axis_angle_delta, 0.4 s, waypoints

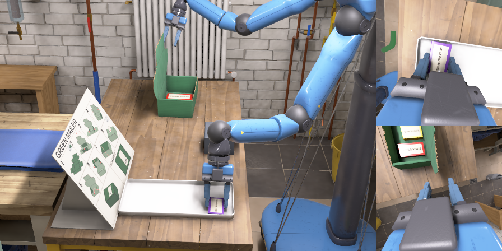R 687 -394 207, 29 43 -85, 96 -13 27, 45. L 530 538 23, 4 44 -90, 99 -11 0, 48. Base. Camera 644 1732 1008, -2 -86 -51, -100 2 0

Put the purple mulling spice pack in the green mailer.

right position: 0.0 0.0 0.0
left position: 0.1 -0.4 7.4; rotation: 0.04 -0.19 -0.98 0.6; gripper: 2.9
base: 0.0 0.0 0.0
